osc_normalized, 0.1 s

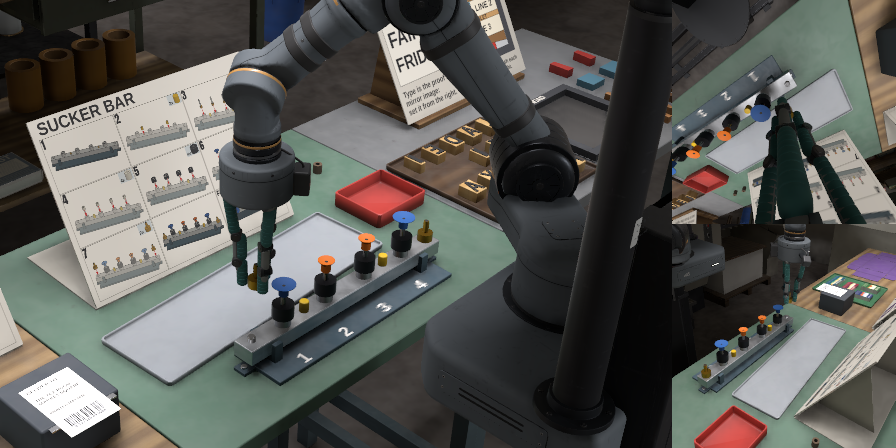R 455 151 141, -1 -1 -100, -17 98 -1, 24. Camera -469 1065 1046, 55 -64 -53, -74 -67 5

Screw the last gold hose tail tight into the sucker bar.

[-0.023, 0.034, -0.051, 0.002, -0.005, 0.001, 0.76]
